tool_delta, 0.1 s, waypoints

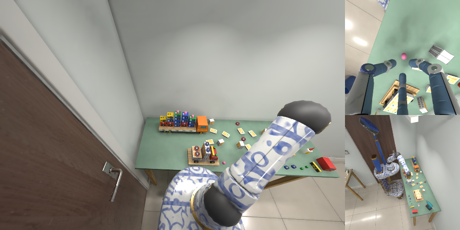R 559 723 301, 0 100 1, 4 -1 100, 33, tips 0 -24 147, 21 13 147, -21 13 147. Base. Camera 800, 0 75 66, 100 0 0

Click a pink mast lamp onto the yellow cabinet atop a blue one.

R500500501500500500501t500500500i500500500m501500500 B500501500
